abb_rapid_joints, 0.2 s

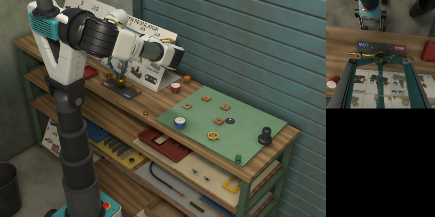R joints 60 8 -86 105 61 -97 31, 425 136 932, 0 0 -100, 46 89 0, 7, tips 0 -9 199, 9 5 199, -9 5 199. Torso joints 497. Base. Camera -761 -1120 1971, 62 52 -59, 64 -77 1
MoveAbsJ [59.8,7.9,-85.7,105.2,60.9,-97.4,31.3], vmax, fine, tool0;
g_MoveTo 6.9;
Set_thumb [0.0,-8.9,198.8];
Set_index [9.4,5.4,198.9];
Set_middle [-8.6,4.7,199.1];
Set_torso [497.0];
Set_base [0.0,0.0,0.0];

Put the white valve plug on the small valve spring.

MoveAbsJ [59.5,7.9,-86.1,104.7,60.4,-96.9,31.1], vmax, fine, tool0;
g_MoveTo 0.0;
Set_thumb [0.0,0.3,195.7];
Set_index [-3.9,-3.2,193.0];
Set_middle [5.1,-2.3,193.2];
Set_base [-0.1,0.1,0.0];
